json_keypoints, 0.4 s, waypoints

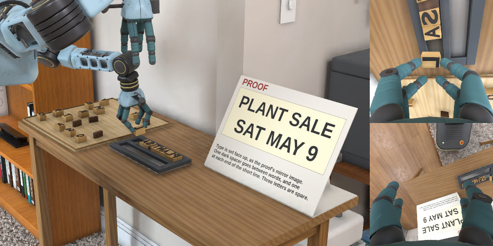R 343 -280 425, 0 0 -100, 0 100 0, 112, tips 19 -66 131, 19 66 131, -19 66 131, -19 -66 131. L 437 197 70, 13 9 -99, -97 -21 -15, 30, tips 19 22 131, 19 -24 131, -19 -15 129, -19 16 129. Base. Camera 47 -1586 736, 28 90 -34, 95 -30 0
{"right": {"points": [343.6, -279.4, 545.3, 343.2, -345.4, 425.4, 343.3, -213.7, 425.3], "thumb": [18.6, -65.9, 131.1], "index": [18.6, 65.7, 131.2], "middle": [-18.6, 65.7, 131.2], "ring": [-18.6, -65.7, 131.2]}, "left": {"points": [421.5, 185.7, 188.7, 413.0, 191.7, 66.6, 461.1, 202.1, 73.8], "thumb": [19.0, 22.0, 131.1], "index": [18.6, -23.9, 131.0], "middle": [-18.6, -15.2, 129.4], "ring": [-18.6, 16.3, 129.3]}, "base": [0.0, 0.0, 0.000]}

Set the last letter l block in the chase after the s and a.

{"right": {"points": [343.5, -279.6, 545.2, 343.2, -345.5, 425.3, 343.4, -213.8, 425.2], "thumb": [18.6, -65.8, 131.2]}, "left": {"points": [420.4, 166.5, 183.0, 419.7, 173.8, 61.9, 452.3, 186.6, 67.7], "thumb": [19.0, 20.0, 131.1], "index": [18.6, -21.1, 131.0], "middle": [-18.6, -20.2, 131.0], "ring": [-18.6, 21.3, 130.9]}}
